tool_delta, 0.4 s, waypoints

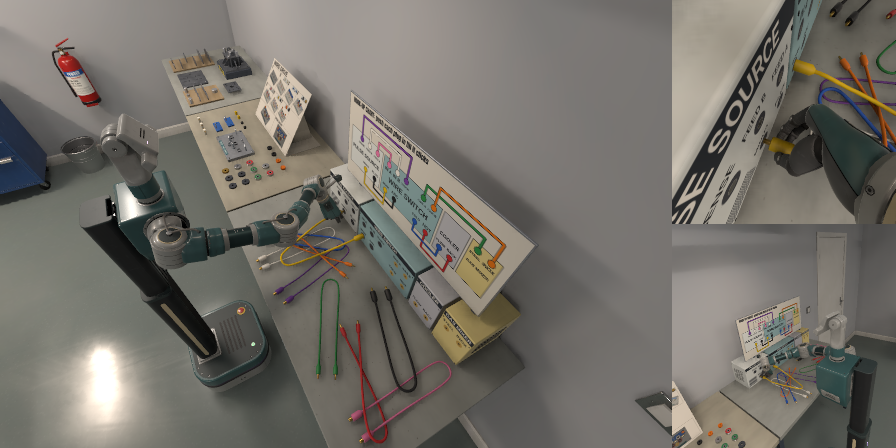R 16 1079 999, 22 83 51, 44 38 -81, 17, tips 12 31 124, 22 63 125, 3 63 125, -10 43 56, -22 42 50. Base. Camera 1979, 0 76 65, 100 -1 0

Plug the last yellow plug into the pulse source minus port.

R506500502501500498485t506538481i499478492m501482491r500500500l501500500 B500500500
